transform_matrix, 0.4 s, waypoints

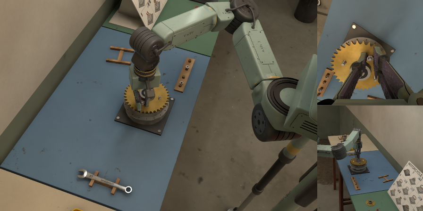R 617 54 106, 0 0 -100, 76 65 0, 14. Base. Camera 337 621 903, 23 -57 -79, -89 -46 8
matrix: -0.653 0.758 0.002 0.617 0.758 0.653 -0.002 0.054 -0.003 0.001 -1.000 0.106; gripper: 0.014
base: 0.000 0.000 0.000

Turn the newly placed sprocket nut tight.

matrix: -0.043 0.999 0.001 0.620 0.999 0.043 0.000 0.056 0.000 0.001 -1.000 0.106; gripper: 0.029
base: 0.000 0.000 0.001
